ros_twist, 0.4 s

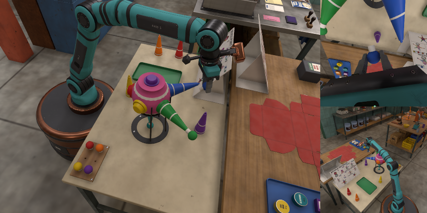R 590 -629 335, 11 -10 -99, 18 98 -8, 34. Base. Camera 179 -1126 928, 25 59 -77, 94 -33 6

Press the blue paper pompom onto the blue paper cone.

twist: {linear: {x: 0.123, y: 0.138, z: -0.104}, angular: {x: -0.05, y: 0.60, z: 0.20}}
gripper: {position: 0.000}
cmd_vel: {linear: {x: 0.000, y: 0.000}, angular: {z: 0.000}}
